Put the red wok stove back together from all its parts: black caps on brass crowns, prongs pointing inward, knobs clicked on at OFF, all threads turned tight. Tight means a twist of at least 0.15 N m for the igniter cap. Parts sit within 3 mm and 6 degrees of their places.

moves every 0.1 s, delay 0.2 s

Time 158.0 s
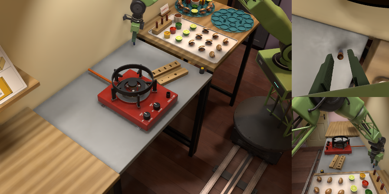C546 R485786645486599502514500599033e583651628

R500501500
R500500500500500500476
hold
hold
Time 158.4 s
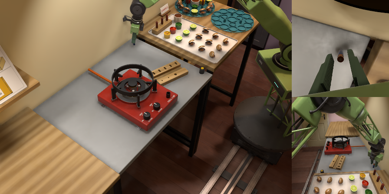C546 R485788645486599502514500599033e582652629

hold
hold
hold
R500500500500500500496
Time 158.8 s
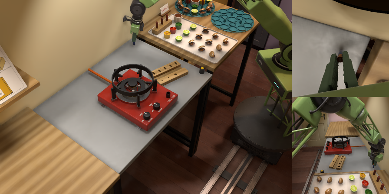C546 R485788645486599502514500599012e582652629

hold
hold
hold
hold
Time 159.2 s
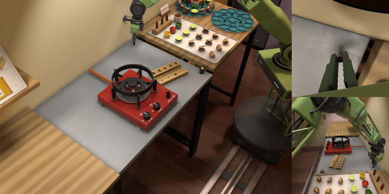C546 R485788645486599502514500599012e582652629

R501493499
R502486496500498500500
R505483486500494500500
R509484474500490500500
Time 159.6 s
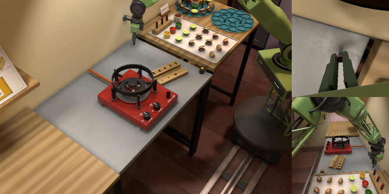C546 R485786644486599502514500599012e583651628

R513483464500486500500
R515483459500483500500
R516487456500482499500
R516488455500483499500
